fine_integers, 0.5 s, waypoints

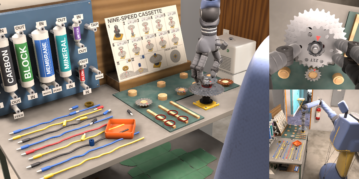R 580 -501 956, -1 1 -100, 13 99 0, 59, tips 0 -36 176, 15 46 179, -15 46 179. Camera -172 675 1521, 65 -64 -41, -72 -69 -5
57994,-50070,95555,-2074,-31278,-73,5903,0,-3558,17622,1517,4592,17873,-1517,4596,17933

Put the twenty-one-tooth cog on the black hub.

57983,-50205,94925,-2069,-31281,-67,4407,0,-2526,17351,1517,4018,17783,-1517,3723,17829
